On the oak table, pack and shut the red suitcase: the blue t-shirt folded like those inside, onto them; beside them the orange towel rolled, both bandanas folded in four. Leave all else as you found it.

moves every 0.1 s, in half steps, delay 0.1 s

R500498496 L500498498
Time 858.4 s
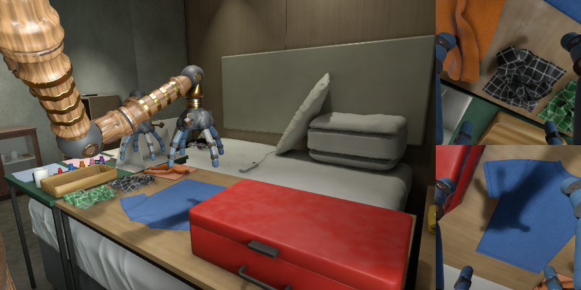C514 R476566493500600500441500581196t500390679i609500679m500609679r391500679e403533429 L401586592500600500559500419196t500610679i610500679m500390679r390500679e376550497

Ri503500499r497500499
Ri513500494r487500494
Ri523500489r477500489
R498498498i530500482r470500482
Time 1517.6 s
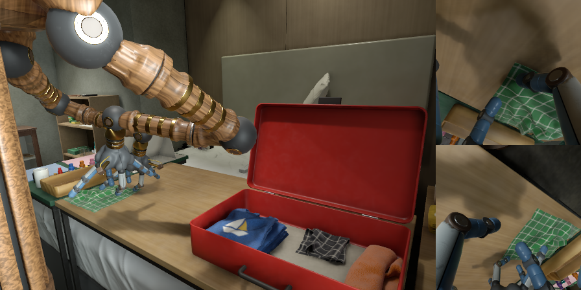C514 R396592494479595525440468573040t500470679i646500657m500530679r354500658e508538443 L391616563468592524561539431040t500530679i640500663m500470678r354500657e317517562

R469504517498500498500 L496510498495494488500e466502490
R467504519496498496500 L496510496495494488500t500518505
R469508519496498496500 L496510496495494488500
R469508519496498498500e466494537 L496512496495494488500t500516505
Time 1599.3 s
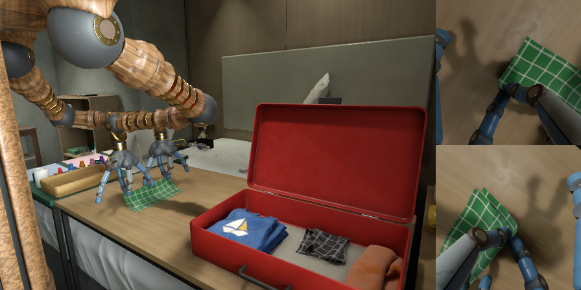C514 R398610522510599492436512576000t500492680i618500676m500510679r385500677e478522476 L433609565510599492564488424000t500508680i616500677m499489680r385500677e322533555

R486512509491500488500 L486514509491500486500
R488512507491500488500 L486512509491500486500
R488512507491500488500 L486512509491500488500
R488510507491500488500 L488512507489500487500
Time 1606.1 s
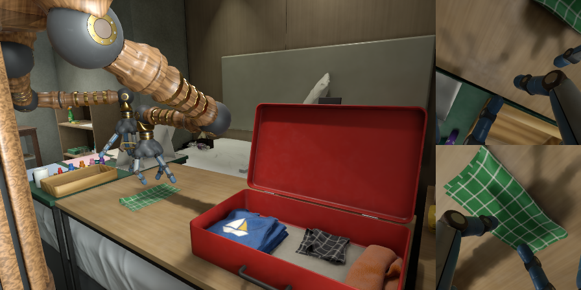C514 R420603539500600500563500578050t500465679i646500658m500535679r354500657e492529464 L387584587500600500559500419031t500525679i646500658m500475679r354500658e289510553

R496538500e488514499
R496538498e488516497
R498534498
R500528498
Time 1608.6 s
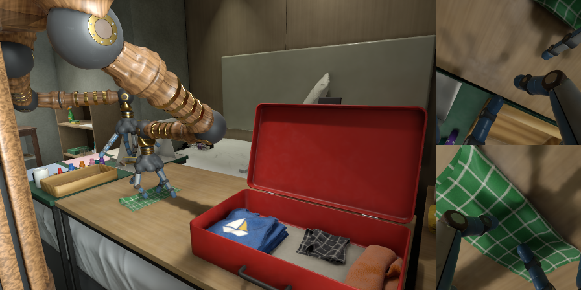C514 R419618540500600500563500578050t500465679i646500658m500535679r354500657e489535463 L387584587500600500559500419031t500525679i646500658m500475679r354500658e289510553

hold
R500500496
hold
hold
hold
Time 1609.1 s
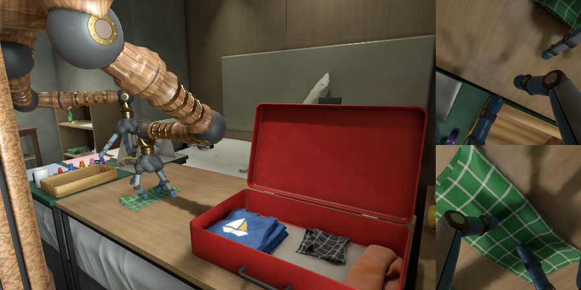C514 R419618540500600500563500578050t500465679i646500658m500535679r354500657e489535462 L387584587500600500559500419031t500525679i646500658m500475679r354500658e289510553

R500500498
hold
R500502498
hold
hold
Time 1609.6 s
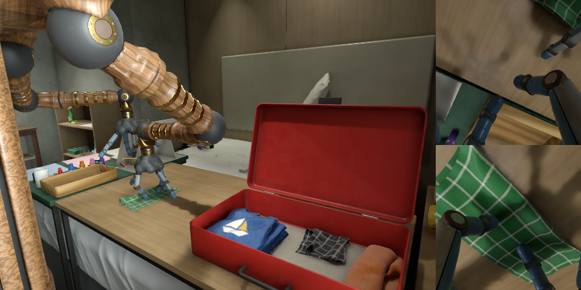C514 R419619540500600500563500578050t500465679i646500658m500535679r354500657e489535462 L387584587500600500559500419031t500525679i646500658m500475679r354500658e289510553

R500500496
hold
hold
hold
R500502498
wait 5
Rt500500499
hold
Rm500501501
R500502496t500499500
Rt500501501m500499501
Rt500503501m500496501
Rt500504500m500495500
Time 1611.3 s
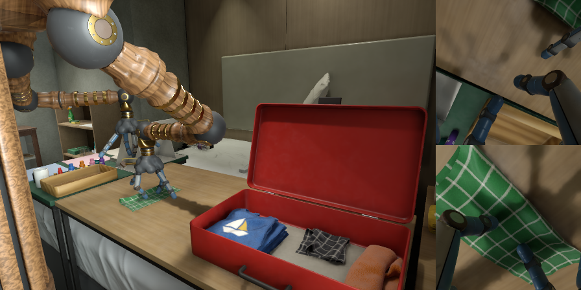C514 R420619540500600500563500578047t500466679i646500658m500533679r354500657e489535462 L387584587500600500559500419031t500525679i646500658m500475679r354500658e289510553

Rt500505500m500495500
Rt500505500m500495500
Rt500504500m500496500
Rt500504500m500496500
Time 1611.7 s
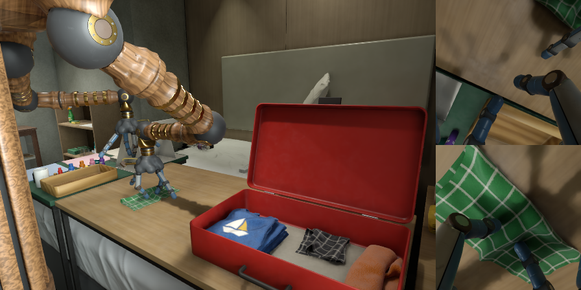C514 R420619540500600500563500578034t500473679i646500658m500526679r354500657e489535462 L387584587500600500559500419031t500525679i646500658m500475679r354500658e289511553

Rt500504500m500496500
Rt500504500m500496500
Rt500504500m500496500
Rt500504501m500496501
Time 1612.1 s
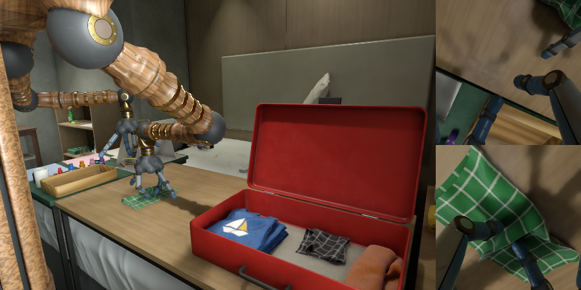C514 R420619540500600500563500578024t500478678i646500658m500521678r354500657e489535462 L387584587500600500559500419031t500525679i646500658m500475679r354500658e289511553

Rt500504501m500496501
Rt500504500m500496500
R500504498t500505500m500495500
Rt500505500m500495500
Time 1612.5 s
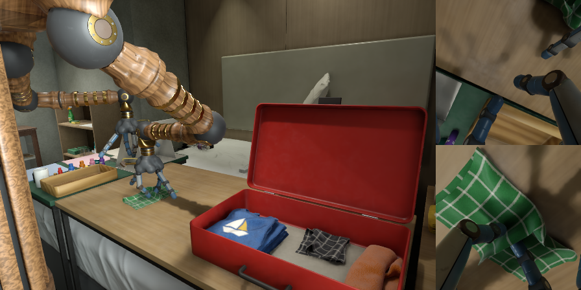C514 R420619540500600500563500578012t500484678i646500658m500515678r354500657e489535462 L387584587500600500559500419031t500525679i646500658m500475679r354500658e289510553

Rt500504500m500496500
R500502496t500504500m500496500
Rt500504500m500496500
Rt500504500m500496500
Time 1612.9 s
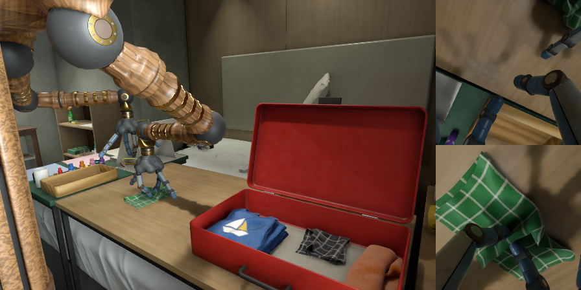C514 R420619540500600500563500578003t500489679i646500658m500511679r354500657e489535462 L387584587500600500559500419031t500525679i646500658m500475679r354500658e289510553

Rt500501499m500498499
Rt500509495i498500502m500488493r503500503
Rt500516491i494500505m500478486r507500506
Rt500519488i491500508m500473482r508500506
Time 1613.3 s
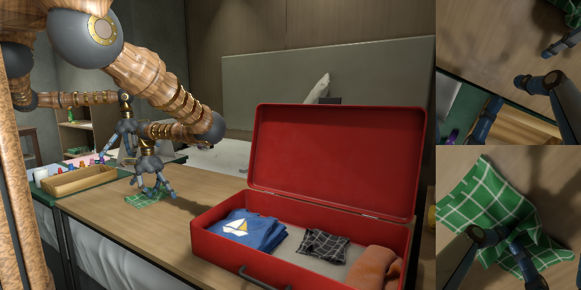C514 R419619540500600500563500578000t500490679i644500660m500510679r357500660e489535462 L387584587500600500559500419031t500525679i646500658m500475679r354500658e289511553

Ri492500506r508500506
Ri492500506r508500506
Ri492500506r508500505
Ri492500505r508500505
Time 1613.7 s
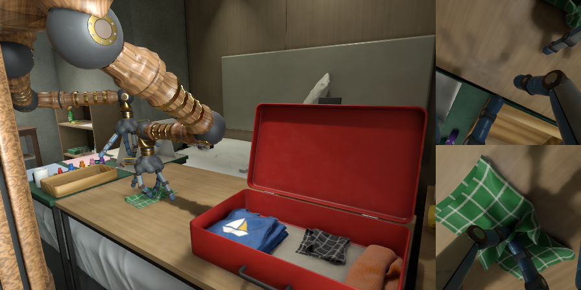C514 R419619540500600500563500578000t500491679i633500668m500510678r367500668e489535462 L387584587500600500559500419031t500525679i646500658m500475679r354500658e289510553

Ri493500505r508500505
Rr508500505
Ri496500502r509500505
R500504498i501500499r508500504
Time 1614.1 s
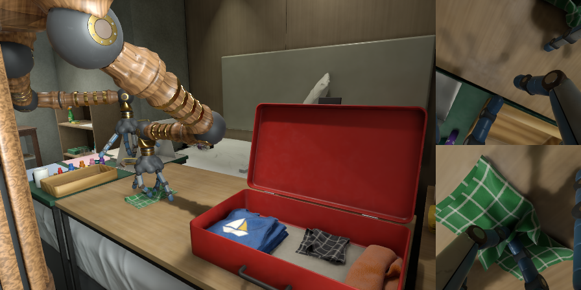C514 R419619540500600500563500578000t500491679i626500673m500510678r378500674e489535462 L387584587500600500559500419031t500525679i646500658m500475679r354500658e289510553

Ri502500499r506500503
Ri498500501r504500502
R500502498i498500501
Ri499500500
